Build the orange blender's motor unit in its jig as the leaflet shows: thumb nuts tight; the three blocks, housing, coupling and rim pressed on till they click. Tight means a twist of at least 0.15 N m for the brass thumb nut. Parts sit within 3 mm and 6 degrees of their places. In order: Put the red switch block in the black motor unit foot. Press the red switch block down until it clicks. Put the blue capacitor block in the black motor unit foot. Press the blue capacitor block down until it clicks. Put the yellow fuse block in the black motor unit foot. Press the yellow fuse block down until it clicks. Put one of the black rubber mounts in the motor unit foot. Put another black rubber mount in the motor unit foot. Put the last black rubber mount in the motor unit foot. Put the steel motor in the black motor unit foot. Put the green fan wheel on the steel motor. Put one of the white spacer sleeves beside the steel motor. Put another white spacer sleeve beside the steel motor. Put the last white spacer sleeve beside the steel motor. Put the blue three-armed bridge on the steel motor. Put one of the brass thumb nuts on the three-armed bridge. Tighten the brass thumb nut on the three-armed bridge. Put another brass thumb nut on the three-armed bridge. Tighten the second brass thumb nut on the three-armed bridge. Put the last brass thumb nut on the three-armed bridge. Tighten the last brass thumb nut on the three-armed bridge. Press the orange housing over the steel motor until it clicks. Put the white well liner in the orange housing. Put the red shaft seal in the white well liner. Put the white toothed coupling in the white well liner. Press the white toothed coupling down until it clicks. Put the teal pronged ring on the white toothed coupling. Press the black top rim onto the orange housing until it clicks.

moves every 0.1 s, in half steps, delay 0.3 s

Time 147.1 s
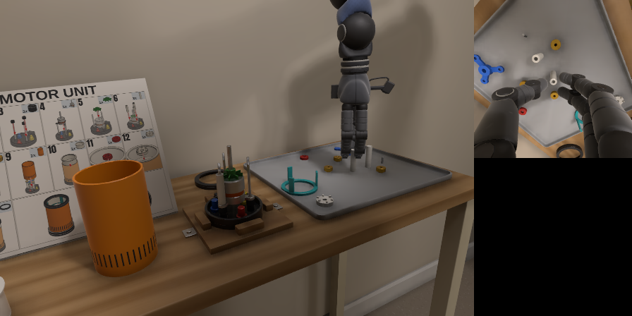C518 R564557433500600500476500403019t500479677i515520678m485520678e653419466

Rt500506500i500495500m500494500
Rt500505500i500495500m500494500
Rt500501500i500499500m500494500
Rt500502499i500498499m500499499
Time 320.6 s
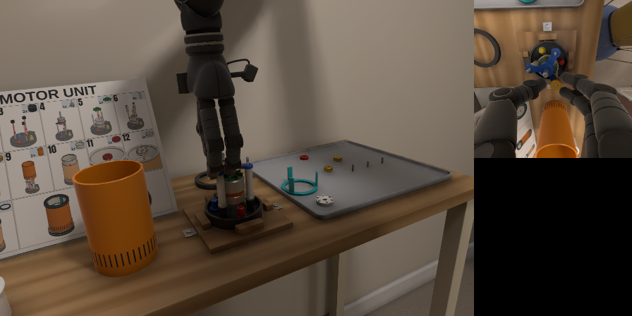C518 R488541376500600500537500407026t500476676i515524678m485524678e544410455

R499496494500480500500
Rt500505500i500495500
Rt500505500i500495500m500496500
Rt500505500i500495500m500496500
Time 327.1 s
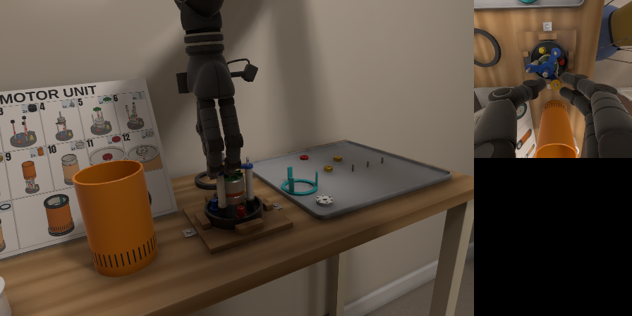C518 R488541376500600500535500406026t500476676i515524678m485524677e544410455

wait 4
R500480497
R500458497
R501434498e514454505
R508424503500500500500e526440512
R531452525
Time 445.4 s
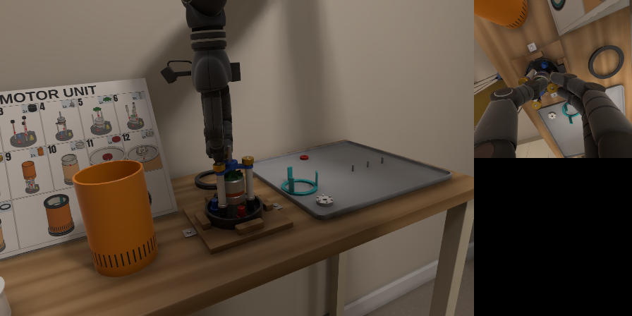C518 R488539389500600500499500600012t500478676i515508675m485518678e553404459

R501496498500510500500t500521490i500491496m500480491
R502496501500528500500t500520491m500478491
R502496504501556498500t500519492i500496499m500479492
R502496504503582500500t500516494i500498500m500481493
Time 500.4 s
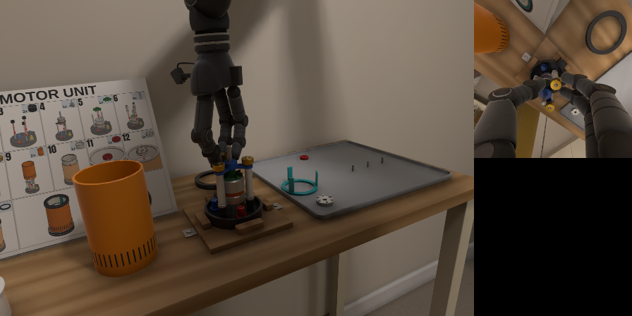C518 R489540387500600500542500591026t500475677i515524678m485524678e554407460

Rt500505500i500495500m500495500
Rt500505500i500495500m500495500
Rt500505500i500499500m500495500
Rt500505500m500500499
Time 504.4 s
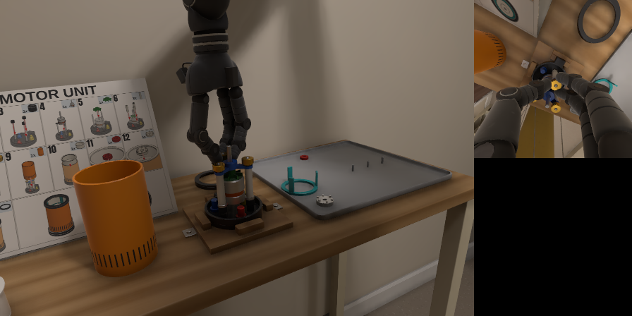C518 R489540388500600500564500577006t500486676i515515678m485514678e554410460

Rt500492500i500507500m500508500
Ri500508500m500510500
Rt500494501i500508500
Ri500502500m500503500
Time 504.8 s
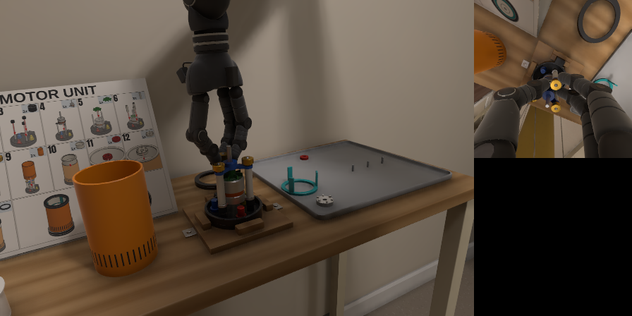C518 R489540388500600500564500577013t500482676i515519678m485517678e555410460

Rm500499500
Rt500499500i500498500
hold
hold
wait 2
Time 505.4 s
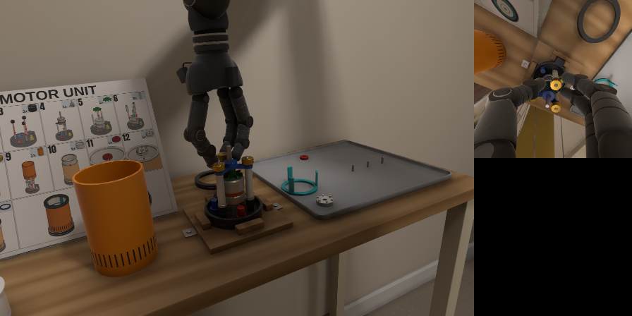C518 R489540388500600500564500577027t500475677i515524678m485524678e555410460

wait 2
R501498496500474500500
R502498497500452500500
R502498497500464500500
Rt500504500i500496500m500497500
R501498496t500505500i500495500m500496500
Rt500505500i500495500m500496500
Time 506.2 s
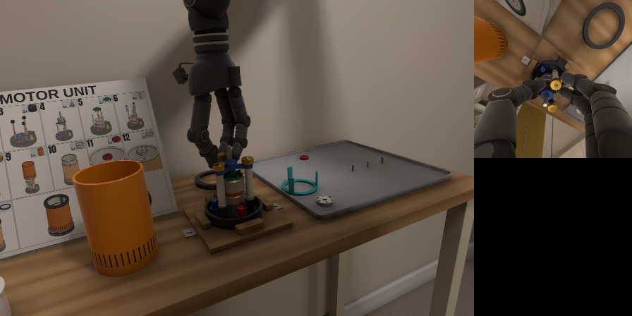C518 R489540388500600500549500587027t500474677i515524678m485524678e554409460

Rt500505500i500495500m500496500
Rt500505500i500495500m500496500
Rt500505500i500499500m500496500
Rt500505500m500496501
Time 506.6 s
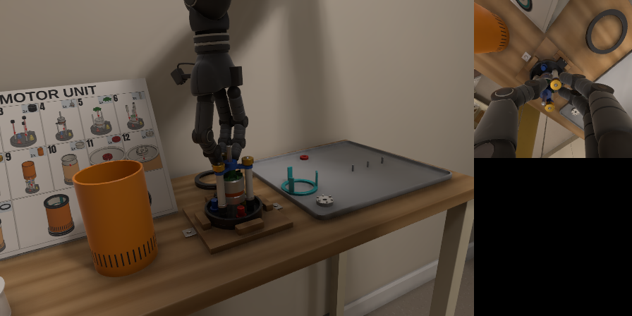C518 R489540388500600500544500590019t500479677i515520678m485521678e554409460

Rt500505500m500496500
Rt500505498i500494498m500497499
Rt500515492i500485494m500488494
Rt500521488i500480492m500483492
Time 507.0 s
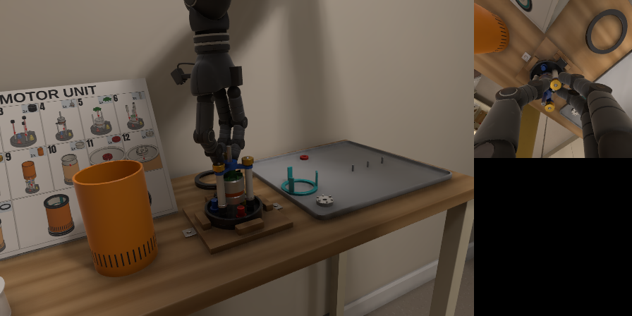C518 R489540388500600500544500590011t500484677i515519679m485517679e554409460

R500496497501510498500
R500496497503518500500t500520490
R500496497502518501500m500487495
R500496497500516500500i500481493m500489496e506496505
R500496497500512500500t500521490i500480492m500488495
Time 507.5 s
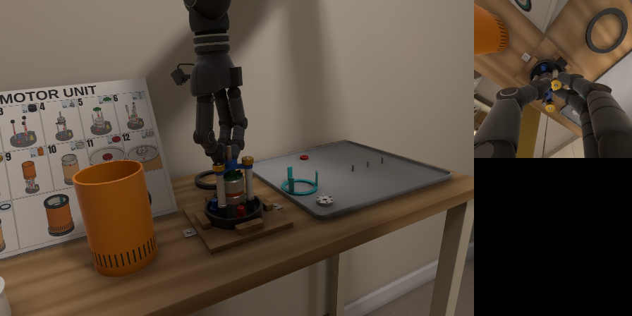C518 R489541387500600500547500588006t500487676i515517678m485513677e554409460

R500496497500510500500t500524488i500478491m500486494
R500496497500508500500t500527485i500476489m500483492
R501496498500506500500t500528485i500475489m500482492
R501496498500504500500
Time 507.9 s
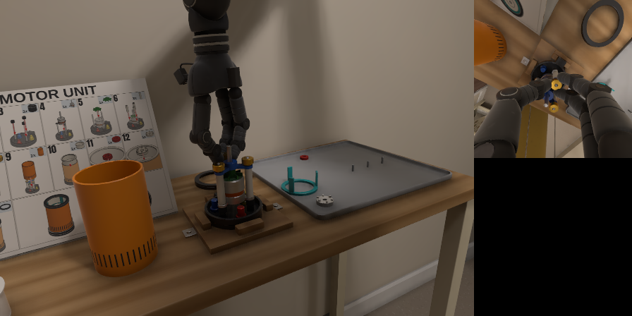C518 R489541387500600500557500582005t500487675i515517678m485512676e553409459

R500496497500504500500
R500496497500504500500
R501496498500504500500
hold
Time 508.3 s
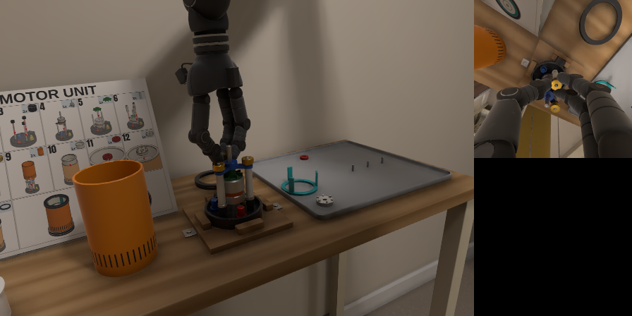C518 R489541388500600500561500580005t500487676i515516678m485512676e554409460

hold
Rt500515493i500487495m500491496
Rt500500499i500499500m500499500
Rt500499500i500501500m500501500
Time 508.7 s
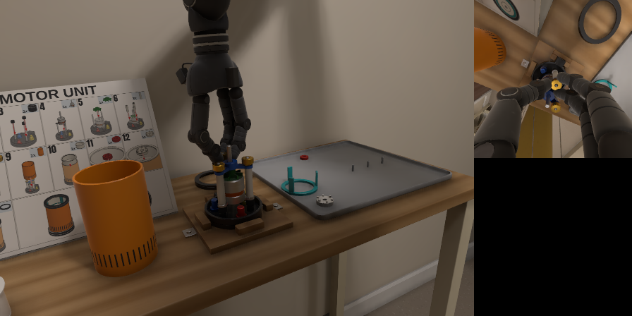C518 R489541388500600500562500578005t500487676i515516678m485512676e554409460

Rt500498500i500503500m500503500
Rt500498500i500504500m500504500
Rt500492500i500507500m500509501
Rt500490500i500508500m500511501
Rt500493500i500505500m500510501
Ri500501500m500504500
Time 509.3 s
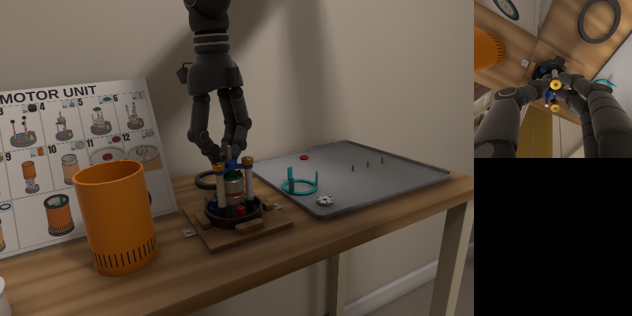C518 R489540388500600500562500578012t500483676i515520678m485515677e554409460

Ri500498500
Rm500499500
hold
hold
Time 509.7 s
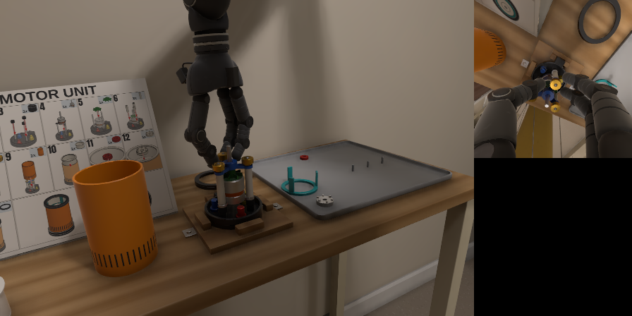C518 R489540388500600500563500578028t500475676i515525678m485525678e554409460

hold
R500478497
R499458494
R491442489500506500500
R481436482500512500500t500495500i500505500m500504500
R467454471501528498500t500487500i500513500m500513500
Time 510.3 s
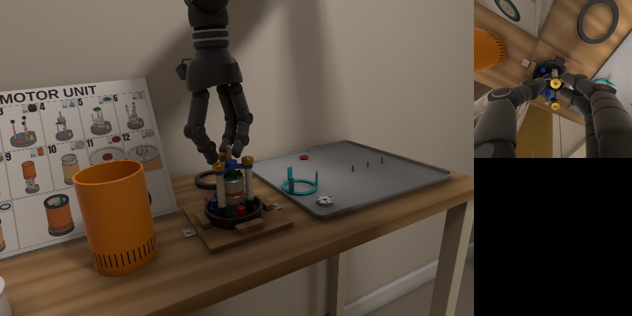C518 R489537388500600500563500578027t500475676i515524678m485525678e554408460

R454478462501542498500t500479500i500521500m500521500
R446492459501548498500t500475500i500525500m500526500e446506473
R446496456500548500500t500473500i500527500m500527500e440486467
R444496455502548501500t500474500i500526500m500526500
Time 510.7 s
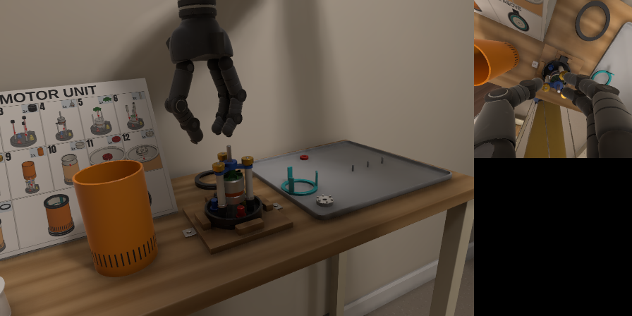C518 R483527383500600500574500567043t500467676i515532678m485532678e551402458

R445496453502548501500
R448498453500550500500i500510499
R446496456500550500500
R444498455502548501500
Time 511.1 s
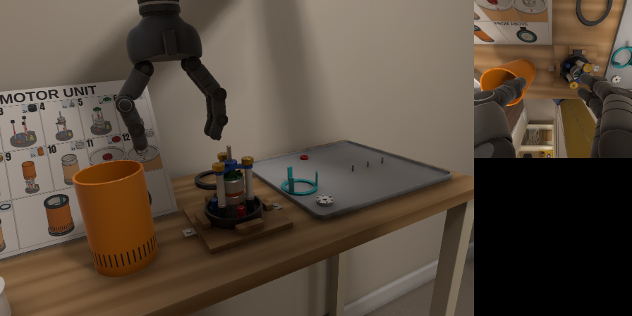C518 R471526374500600500594499535107t500434677i515563679m485564678e537400450

R447498454502546501500e437456450
R450496456502544501500e444450452
R452492460500540503500e461492465
R468498469499530502500e477516481
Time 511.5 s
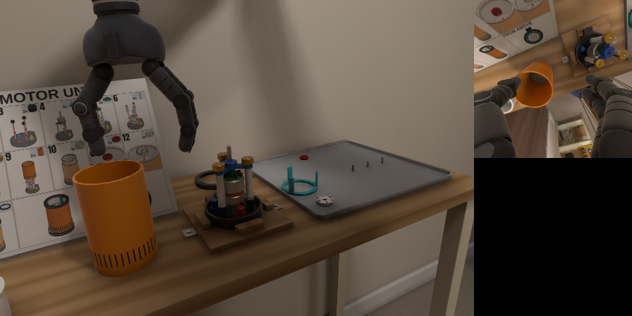C518 R459527364501600500600499497118t500429677i515570678m485569678e525405442

R476494482499520502500
R491504491500510500500
hold
hold
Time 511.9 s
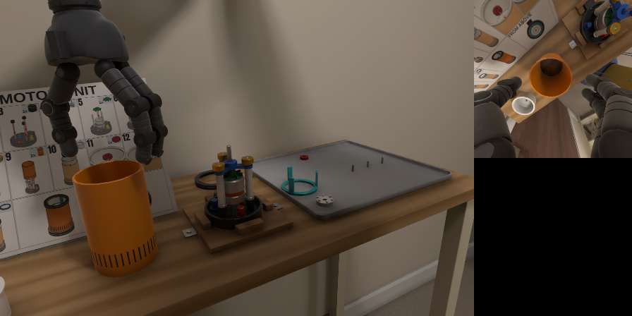C518 R450525357500600500596500472118t500429677i515570678m485569678e515399433

hold
hold
R501498496
hold
hold
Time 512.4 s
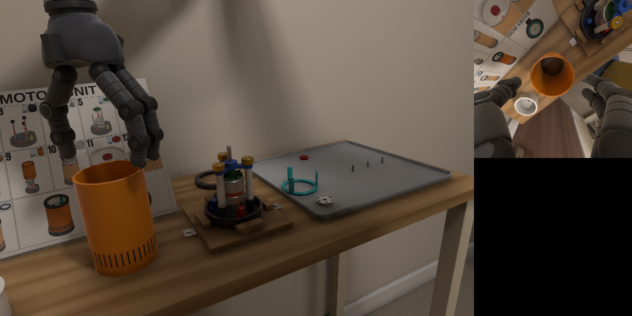C518 R449526356500600500595500468118t500429677i515570678m485569678e514400433

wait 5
R498514499
R497530500
R497542500
R498546499
R501538496
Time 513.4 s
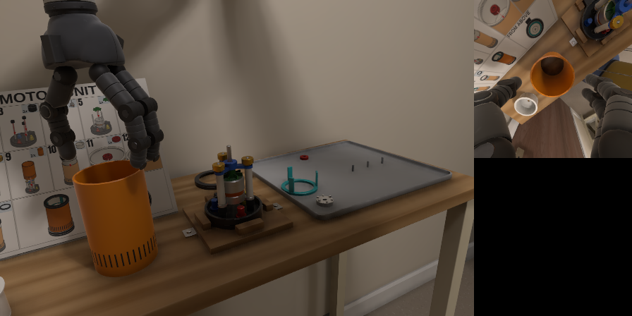C518 R449527357500600500595499468118t500429677i515570678m485569678e514401432

R501524498
R501512498
hold
hold
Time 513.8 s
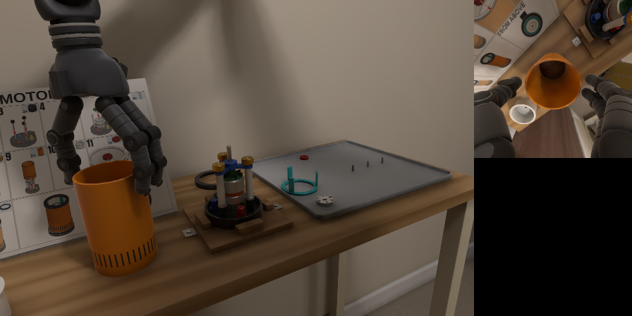C518 R449537357501600500595499468118t500429677i515570678m485569678e513408431

Rt500507500i500495500m500496500
Rt500508500m500495500
Rt500506500i500494500m500495500
Ri500494500m500495500
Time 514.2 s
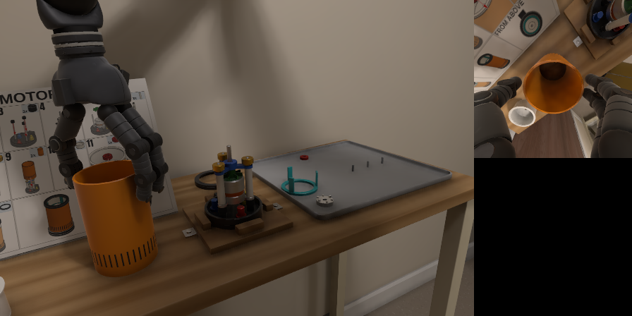C518 R449539357500600500595500468118t500429677i515570678m485569678e513409431

Ri500494500m500495500
Ri500494500m500495500
Rt500502500i500494500m500495500
Rt500503500i500494500m500495500
Rt500504500i500494500m500495500
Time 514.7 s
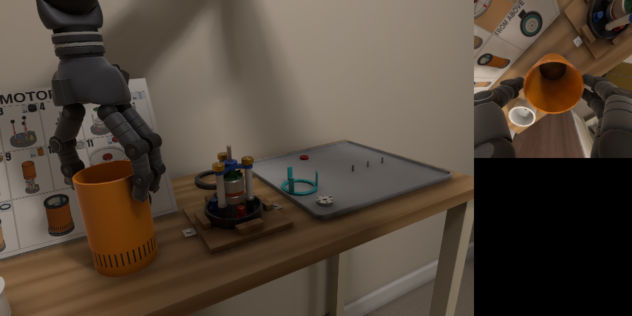C518 R449539357500600500595500468103t500436677i515561678m485562678e513409431

Rt500504500i500500501m500495500
Rt500504500i500501500m500495500
Rt500500501i500499500m500499500
Rt500509500i500491500m500493500
Rt500519499i500483499m500485499
Rt500527497i500479498m500479498
hold
Rt500528497i500478498m500478498
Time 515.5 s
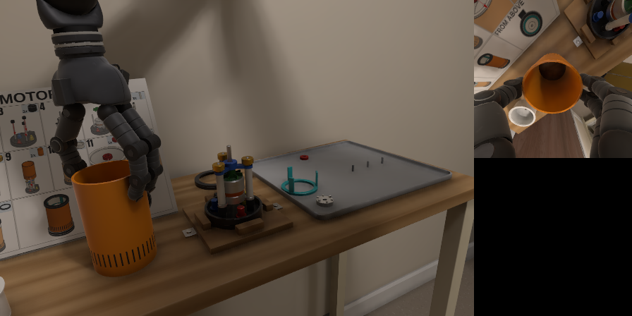C518 R449539357500600500595500468091t500441677i515554678m485554678e513409431

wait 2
R500482497
R500466497
R500444497
R506426499
R526416504
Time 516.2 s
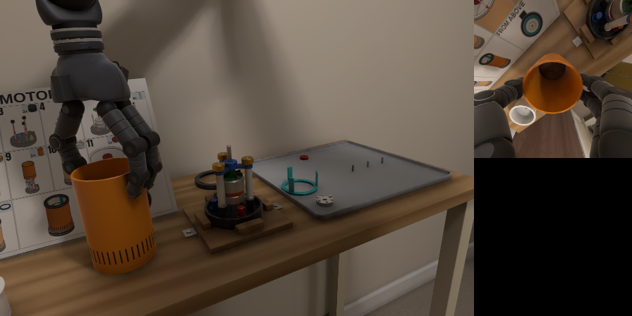C518 R449538357500600500595499468090t500442677i515554678m485554678e513409432

R552418510e538444533
R572426517e545416533
R585436519e554418534
R588440519e564442538
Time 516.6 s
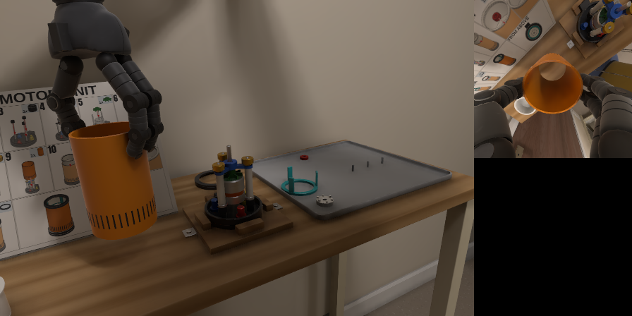C518 R453521358500600500595500468090t500442677i515554678m485554678e516399435

R589446517e568458542
R583446518e568462539
R574450517e561464535
R558462512e548452520
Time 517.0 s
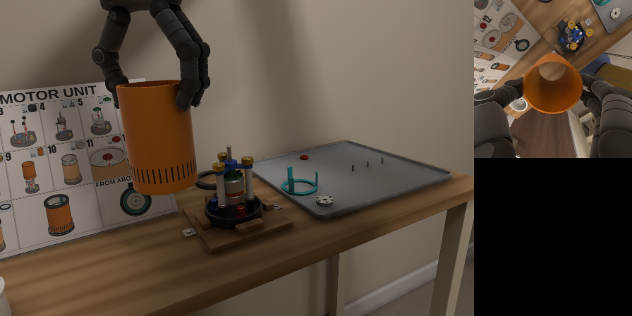C518 R472507363499600500595501468090t500442677i515554678m485554678e528383443

R540474506e532444503
R517486500e517464500
R504492498e509488501
Re505502504
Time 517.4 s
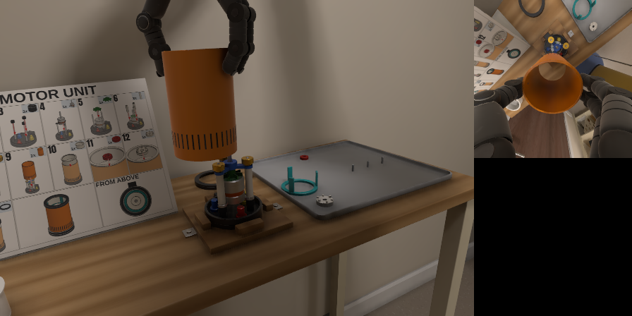C518 R486498367499600500595501468090t500442677i515554678m485554678e541373449

hold
hold
hold
hold
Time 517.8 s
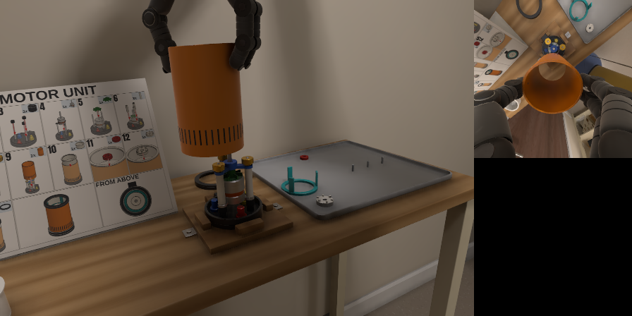C518 R488497367500600500595500468090t500442677i515554678m485554678e542368449

hold
hold
R507500515
R514502535
R520504554
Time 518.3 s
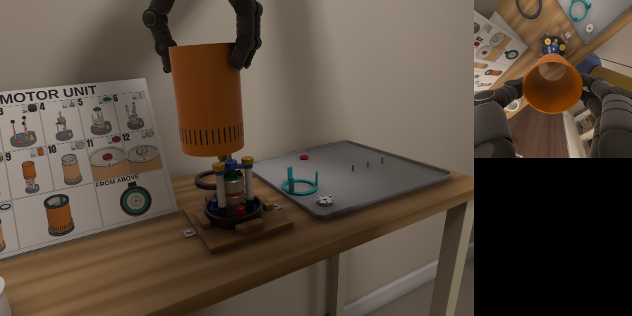C518 R488497367500600500595500468090t500442677i515554678m485554678e543368449

R523508561
R517530542
R509554519
R502570504e495554506
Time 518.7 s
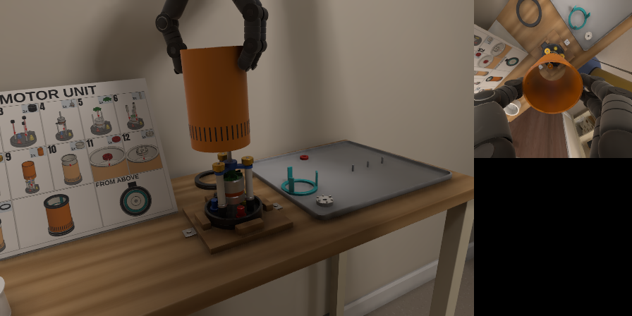C518 R491499377500600500595500468090t500442677i515554678m485554678e550369453

R500576497e489556505
R501578496e489562505
R501572496e491560506
R505560496e494552505
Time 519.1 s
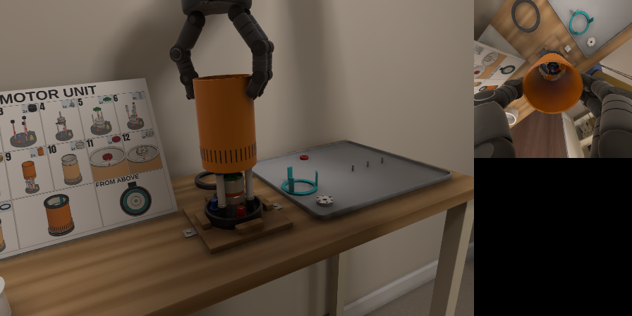C518 R493512382501600500595499468090t500442677i515554678m485554678e554378457

R501540498e498534503
R501522496e502520501
R501504496e505508504
hold
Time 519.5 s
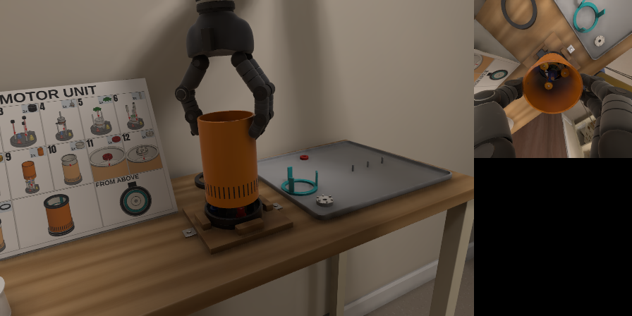C518 R493526382501600500595499468090t500442677i515554678m485554678e550390457

hold
hold
hold
hold
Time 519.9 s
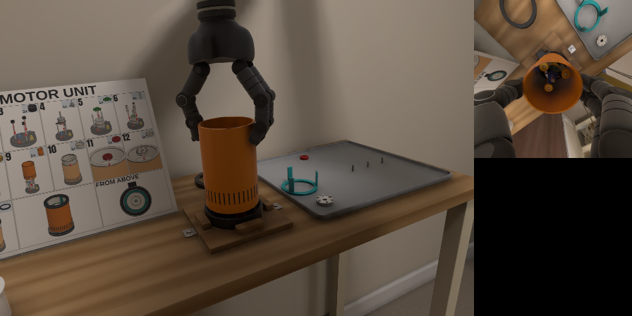C518 R493529382501600500595499468090t500442677i515554678m485554678e550392457

hold
R501502496
R502506494
R501506496
R500504497
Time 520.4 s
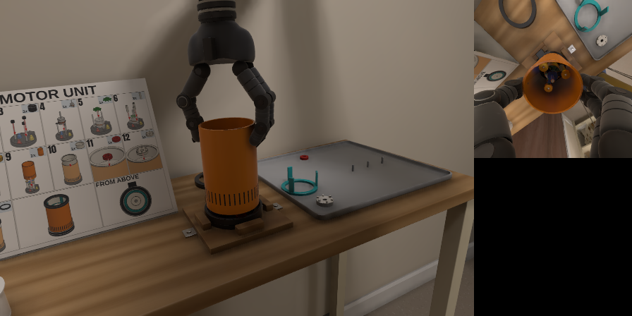C518 R493529382500600500595500468090t500442677i515554678m485554678e550393457

R500504497
hold
hold
hold
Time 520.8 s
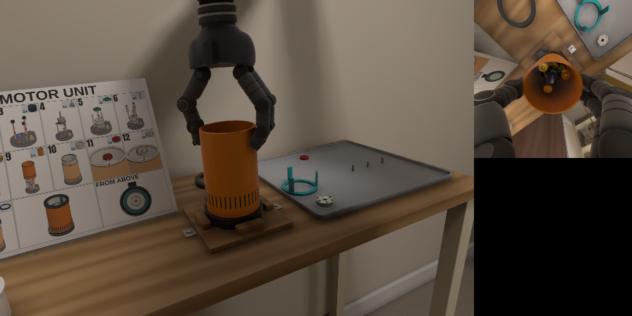C518 R493531381501600500595499468090t500442677i515554678m485554678e549394457

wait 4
R501496496
R501492496
hold
hold
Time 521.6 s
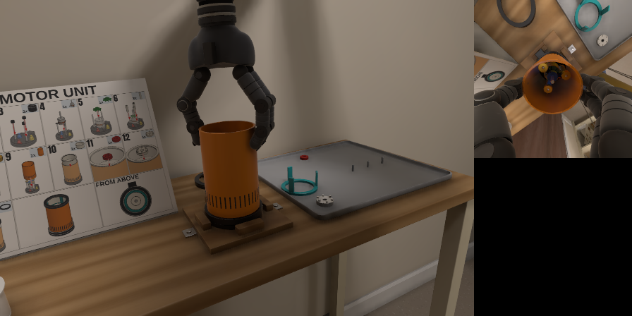C518 R493531382501600500595499468090t500442677i515554678m485554678e549394457

R500500500
R500506500
R500504497
hold
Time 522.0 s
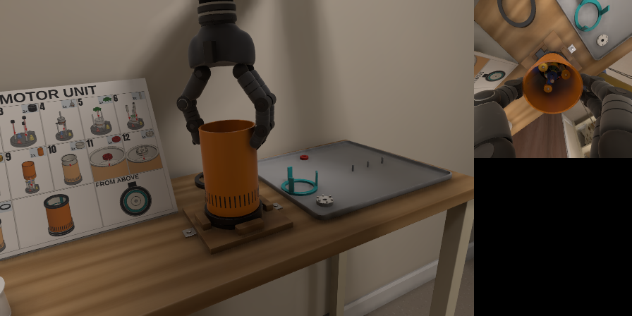C518 R493530381500600500595500468090t500442677i515554678m485554678e550394457

hold
hold
R501504496t500532496i500474497m500474497
R501508496t500538494i500470496m500470496
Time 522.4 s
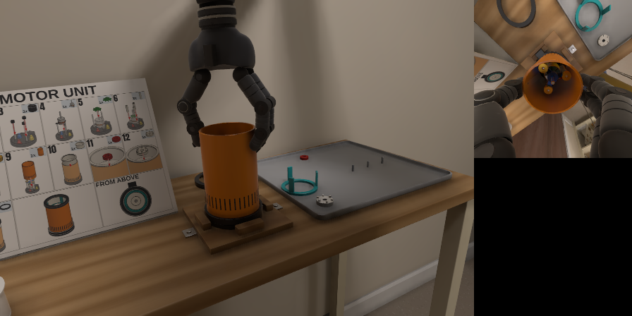C518 R493531382500600500595500468090t500442677i515554678m485554678e550395457

R501506498t500539493i500469495
Rm500469495
hold
hold
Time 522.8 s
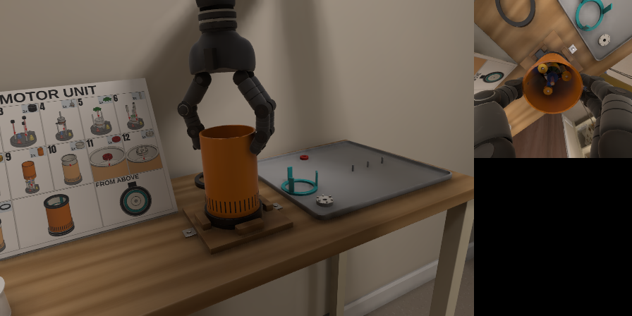C518 R493533382500600500595500468089t500442677i515554678m485553678e549396457

R501498496
R501504496
R500512497
R500518497
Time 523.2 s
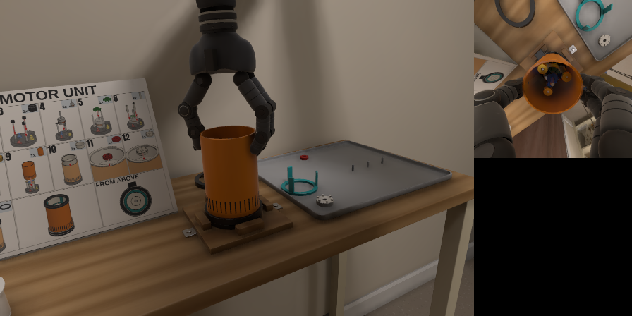C518 R493533382500600500595500468089t500442676i515554678m485553678e549396457

R501522498
R501522498
hold
hold
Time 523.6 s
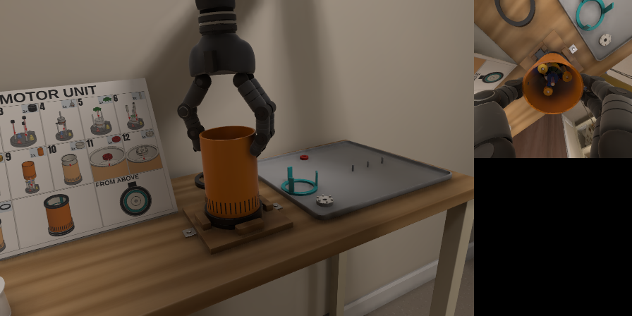C518 R493534381500600500595500468089t500442676i515554678m485554678e549397457

R501512498
R501504498
R501496498
R501488498
R502488497
hold
